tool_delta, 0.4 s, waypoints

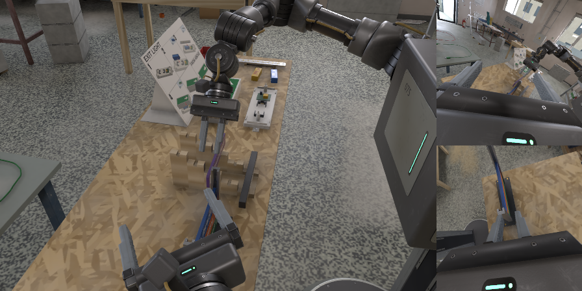R -24 529 660, -15 77 -61, -97 0 24, 25. L -67 365 309, -36 7 93, 91 -19 37, 110. Base. Camera 1570, 0 62 78, 100 1 0

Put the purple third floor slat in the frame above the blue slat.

R338519486500502500500 L500500500500500500500 B500500500
